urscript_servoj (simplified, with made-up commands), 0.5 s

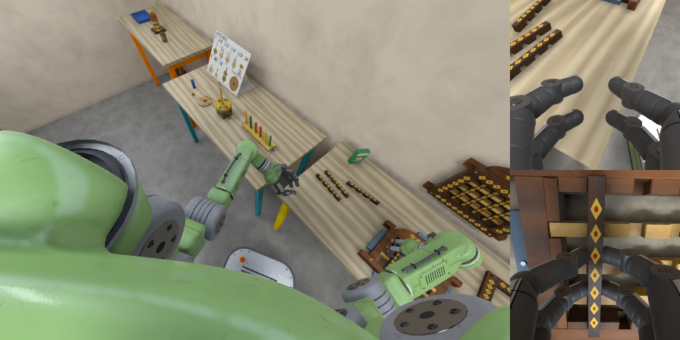R joints 46 -20 55 58 35 -107 106, 352 -478 37, 5 -4 -100, -46 -89 1, 6, tips 19 -10 146, 18 12 146, -18 10 146, -18 -12 145. L joints -1 -18 62 37 89 -107 24, 450 -14 105, -7 -82 -57, -100 9 0, 23, tips 18 20 147, 18 -19 146, -18 -19 146, -18 19 147. Torso joints 746. Base. Camera 94 22 833, 46 17 -87, 35 -94 0
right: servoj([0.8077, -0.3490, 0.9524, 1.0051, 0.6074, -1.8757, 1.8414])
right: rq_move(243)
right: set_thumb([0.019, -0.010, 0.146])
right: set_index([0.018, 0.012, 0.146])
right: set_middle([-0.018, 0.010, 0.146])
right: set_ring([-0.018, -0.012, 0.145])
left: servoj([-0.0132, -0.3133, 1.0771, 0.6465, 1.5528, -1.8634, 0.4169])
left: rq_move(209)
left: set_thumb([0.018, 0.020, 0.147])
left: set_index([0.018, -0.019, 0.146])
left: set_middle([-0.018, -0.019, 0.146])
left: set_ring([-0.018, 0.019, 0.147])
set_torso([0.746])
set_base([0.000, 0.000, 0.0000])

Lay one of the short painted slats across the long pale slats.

right: servoj([0.8053, -0.3212, 0.9268, 0.9669, 0.5870, -1.8437, 1.8281])
right: rq_move(255)
right: set_thumb([0.019, 0.019, 0.128])
right: set_index([0.018, -0.029, 0.116])
right: set_middle([-0.018, -0.030, 0.118])
right: set_ring([-0.018, 0.027, 0.120])
left: servoj([-0.0132, -0.3006, 1.0630, 0.6255, 1.5450, -1.8458, 0.3902])
left: set_thumb([0.018, 0.019, 0.147])
left: set_index([0.018, -0.018, 0.146])
left: set_middle([-0.018, -0.018, 0.146])
set_torso([0.753])
set_base([0.000, 0.000, 0.0002])
